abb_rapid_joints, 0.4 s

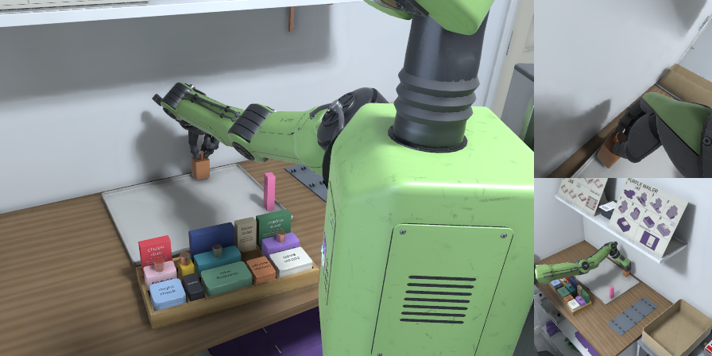R joints 44 55 32 -78 93, 393 -776 83, 16 -13 -98, -64 -77 0, 11, tips 15 33 124, 24 60 125, 6 58 126, -10 42 58. Torso joints 666. Base. Camera 185 410 662, 2 -88 -48, -100 -4 2
MoveAbsJ [43.7,55.4,32.2,-78.5,92.9], vmax, fine, tool0;
g_MoveTo 11.4;
Set_thumb [15.1,32.6,124.4];
Set_index [23.5,59.8,125.2];
Set_middle [6.3,58.2,125.6];
Set_ring [-10.1,41.5,58.1];
Set_torso [665.6];
Set_base [0.0,0.0,0.0];

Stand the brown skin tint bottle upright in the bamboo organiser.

MoveAbsJ [43.6,55.3,31.9,-78.0,93.0], vmax, fine, tool0;
g_MoveTo 0.0;
Set_thumb [15.6,47.5,119.6];
Set_index [22.5,52.7,123.1];
Set_middle [5.6,50.5,121.8];
Set_ring [-10.2,42.7,56.1];
Set_torso [689.4];
Set_base [-0.2,0.0,0.0];
